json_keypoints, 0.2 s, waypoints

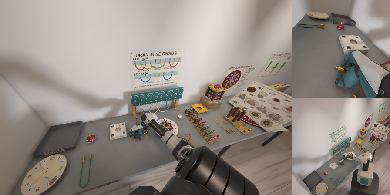R 433 -321 -4, -19 36 -91, 88 48 0, 12, tips 18 28 107, 18 66 107, 6 44 74, -10 40 66, -21 39 60. Base. Head -45 35. Camera 56 -67 717, 58 -58 -58, -71 -71 0
{"arm": {"points": [456.3, -364.2, 106.0, 418.8, -329.0, -3.6, 447.2, -313.6, -3.6], "thumb": [18.0, 27.7, 106.6], "index": [17.6, 66.3, 107.4], "middle": [6.2, 43.6, 74.2], "ring": [-9.7, 40.2, 65.9], "little": [-21.0, 38.9, 59.6]}, "base": [0.0, 0.0, 0.000], "head": [-0.784, 0.610]}

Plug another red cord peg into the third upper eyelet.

{"arm": {"points": [456.3, -364.3, 105.5, 420.6, -328.2, -4.1, 445.3, -314.8, -4.1], "thumb": [17.0, 31.6, 106.6], "index": [17.6, 62.8, 108.4], "middle": [6.2, 43.6, 74.3], "little": [-20.8, 38.8, 59.7]}, "base": [0.1, -0.1, 0.000]}
